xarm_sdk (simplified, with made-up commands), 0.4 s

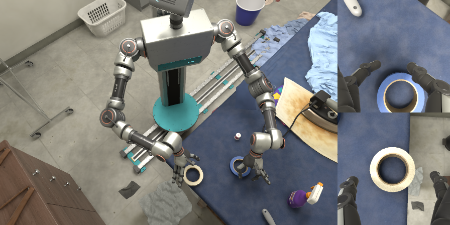R 689 -95 860, 44 28 -85, 60 -80 5, 126, tips 0 -74 145, 23 103 129, 0 73 147, -23 103 129. L 799 183 860, 50 -23 -84, -42 -91 0, 45, tips 0 33 145, 23 -101 131, 0 -30 147, -23 -101 131. Base. Camera 934 -221 2006, -47 8 -88, 23 97 -4
right.set_servo_cartesian([688.6, -94.6, 860.3, 176.4, -31.4, 39.0])
right.set_gripper_position(850)
right.move_thumb(0.0, -74.4, 145.1)
right.move_index(23.0, 102.8, 129.0)
right.move_middle(0.0, 72.5, 146.8)
right.move_ring(-23.0, 102.8, 129.1)
left.set_servo_cartesian([799.0, 182.7, 860.4, 179.9, -33.2, -24.6])
left.set_gripper_position(306)
left.move_thumb(0.0, 32.7, 144.9)
left.move_index(23.0, -100.8, 130.8)
left.move_middle(0.0, -30.4, 146.8)
left.move_ring(-23.0, -100.8, 130.8)
base.move(0.0, 0.0, 0.0)

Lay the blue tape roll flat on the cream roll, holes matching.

right.set_servo_cartesian([697.2, -88.3, 833.8, 176.5, -31.4, 39.0])
right.set_gripper_position(726)
right.move_thumb(0.0, -63.6, 148.2)
right.move_index(23.0, 100.5, 131.4)
right.move_middle(0.0, 56.0, 150.4)
right.move_ring(-23.0, 100.4, 131.4)
left.set_servo_cartesian([751.4, 220.6, 852.1, 180.0, -33.2, -23.2])
left.set_gripper_position(229)
left.move_thumb(0.0, 26.9, 144.7)
left.move_index(23.0, -102.6, 129.2)
left.move_middle(0.0, -24.4, 146.4)
left.move_ring(-23.0, -102.6, 129.2)
base.move(-0.1, 0.1, 0.0)
